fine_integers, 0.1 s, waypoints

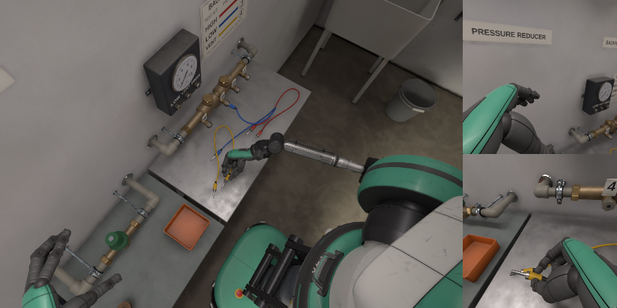R 402 -174 75, -9 65 -75, 100 3 -9, 1, tips 15 36 124, 16 58 125, 7 45 62, -10 43 56, -22 42 51. L 458 224 488, 21 -73 -65, -91 9 -40, 96, tips 15 12 123, 21 -106 124, 4 -106 125, -13 -107 122, -28 -104 102. Base. Camera 273 119 990, 17 -37 -91, -83 -55 7
40201,-17377,7504,-17814,-17659,-5719,68,1450,3612,12379,1583,5845,12467,655,4515,6241,-994,4301,5585,-2173,4187,5055,45804,22356,48812,15758,-20798,11241,9600,1503,1196,12310,2112,-10564,12424,398,-10617,12530,-1256,-10691,12154,-2812,-10439,10221,0,0,0

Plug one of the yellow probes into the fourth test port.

40547,-18542,8507,-19254,-16082,-6047,0,1563,4493,12139,1679,4964,12183,643,4347,6404,-1006,4327,5573,-2103,4111,5113,45730,22360,48801,15763,-20800,11243,9600,1501,1195,12310,2112,-10563,12425,398,-10616,12531,-1257,-10692,12153,-2813,-10438,10221,-26,-1,1
